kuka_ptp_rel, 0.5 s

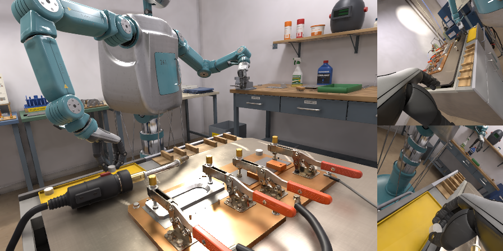R joints 18 99 -83 95 -5 38 33, 164 -490 836, 0 0 -100, 37 93 -1, 17, tips 15 31 124, 24 61 125, 7 64 125. L joints 25 53 -11 102 97 -82 -55, 424 284 1004, 4 -17 -98, -24 96 -18, 96, tips 15 12 123, 21 -106 124, 4 -106 125. Torso joints 370. Base. Camera 670 -1003 1119, -40 88 -24, 92 40 -6

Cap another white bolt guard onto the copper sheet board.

R: PTP_REL {A1 -2.93, A2 5.34, A3 15.43, A4 10.01, A5 -0.33, A6 -12.62, A7 26.13}
R: GRIP(1.9)
L: PTP_REL {A1 -0.03, A2 0.02, A3 0.02, A4 0.06, A5 0.01, A6 0.01, A7 0.03}
